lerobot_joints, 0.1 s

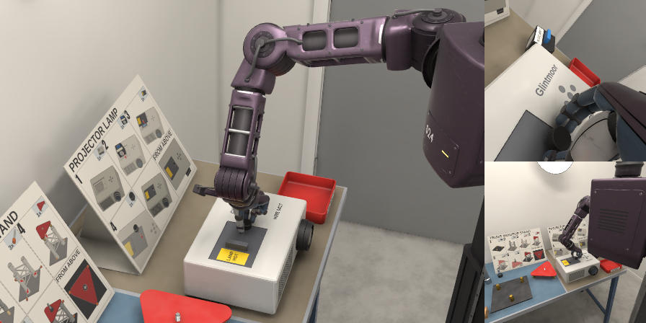R joints 79 34 -137 88 -98 75 5, 377 -282 925, 0 0 -100, -56 -83 0, 28, tips 13 18 104, 21 60 105, 5 59 105, -9 36 47, -18 35 43. Torso joints 875. Base. Camera 641 911 1926, -17 -81 -57, -98 19 2
{"j1.pos": 78.8, "j2.pos": 34.2, "j3.pos": -136.6, "j4.pos": 88.0, "j5.pos": -97.6, "j6.pos": 74.7, "j7.pos": 5.0, "grip.pos": 35, "thumb_x.pos": 12.9, "thumb_y.pos": 18.3, "thumb_z.pos": 104.3, "index_x.pos": 20.6, "index_y.pos": 59.6, "index_z.pos": 105.0, "middle_x.pos": 4.9, "middle_y.pos": 59.3, "middle_z.pos": 105.3, "ring_x.pos": -8.5, "ring_y.pos": 36.0, "ring_z.pos": 47.5, "little_x.pos": -18.3, "little_y.pos": 34.8, "little_z.pos": 43.1, "t1.pos": 874.5, "forward.pos": 0.0, "left.pos": 0.0, "turn_left.pos": 0.0}

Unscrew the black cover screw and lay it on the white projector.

{"j1.pos": 75.2, "j2.pos": 36.2, "j3.pos": -129.3, "j4.pos": 76.9, "j5.pos": -82.1, "j6.pos": 77.0, "j7.pos": 11.9, "grip.pos": 37, "thumb_x.pos": 13.0, "thumb_y.pos": 17.9, "thumb_z.pos": 104.4, "index_x.pos": 19.6, "index_y.pos": 60.6, "index_z.pos": 105.0, "middle_x.pos": 4.9, "middle_y.pos": 60.4, "middle_z.pos": 105.2, "ring_x.pos": -8.5, "ring_y.pos": 34.0, "ring_z.pos": 52.5, "little_x.pos": -18.2, "little_y.pos": 33.8, "little_z.pos": 45.9, "t1.pos": 874.5, "forward.pos": 0.0, "left.pos": 0.0, "turn_left.pos": 0.0}
